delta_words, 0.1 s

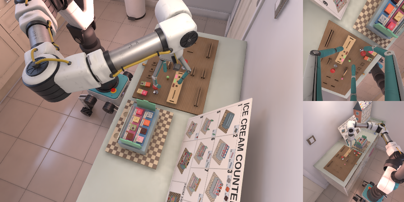R 43 624 437, 0 100 -1, -95 0 31, 78, tips 0 -45 200, 40 23 200, -39 23 200. Base. Camera 1615, -3 88 48, 100 4 0

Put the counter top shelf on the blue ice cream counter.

R right 30 down 55 away 30 tipaway 0 open 1t500500500i500500500m499500500 B500500500
